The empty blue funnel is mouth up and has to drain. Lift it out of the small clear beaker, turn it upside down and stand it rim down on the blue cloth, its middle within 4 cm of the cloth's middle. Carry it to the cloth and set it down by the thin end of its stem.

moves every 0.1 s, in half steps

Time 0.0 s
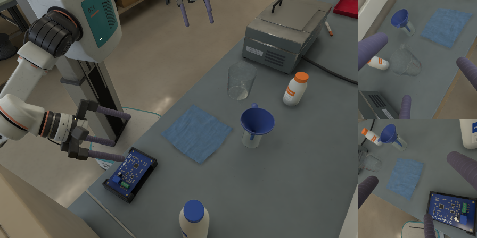C553 R451632334578561513524490403116e328649361 L514623468523559423404528492116e467574609

R498498502 L498498502500500500488
L499500494500498502500
L503502480497496504475
L509506457497490508500
R500498502 L514512433496486512500
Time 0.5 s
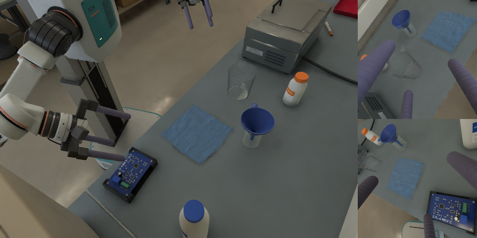C553 R451632334578561513524490403116e328649360 L516624461525559423404523487091e471569604

L516516422496484514488e548452412
L516518420496484514500e555482417
L514520419494484513488e557502418
L517524416492484513500e556506411
L520528410492482515489e555512403
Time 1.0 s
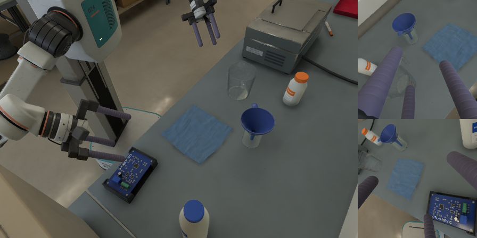C553 R451632334578562513524490403116e328649360 L521631437528559424404509472061e485563580

L522532406494482515500e554524401
L522536408494482513488
L522536408494482513500
L524536411494482515500
L525540413494480515500
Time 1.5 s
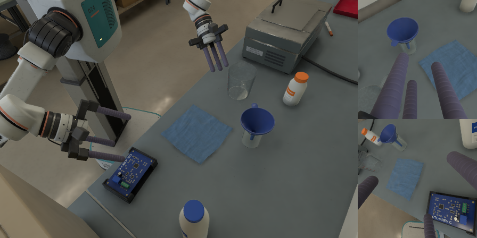C553 R451632334578562513524491403116e328649360 L527641413531561427410494458042e498571553

L525544415492480515500
L527546415491480517500
L529546419493478517500
L527542431494480515500
L523538445494482513500
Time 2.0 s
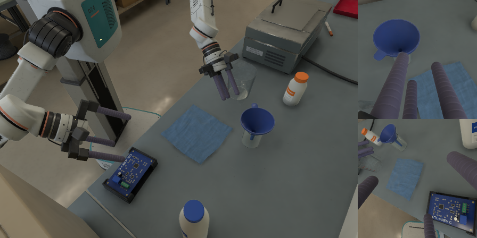C553 R451632334578562513524491403116e328649360 L535655388534562429423476441042e502585529

L517526466495486509500
L511514483495490505500
L507504497497494504500
hold
hold
L500498502
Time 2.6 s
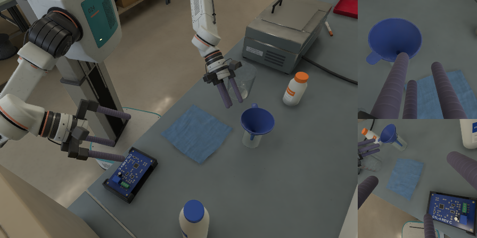C553 R451632334578561513524491403116e328649361 L537658384536562430428472437042e502591522

hold
L503504494
L509512483
L515526470
L520534461500500498500
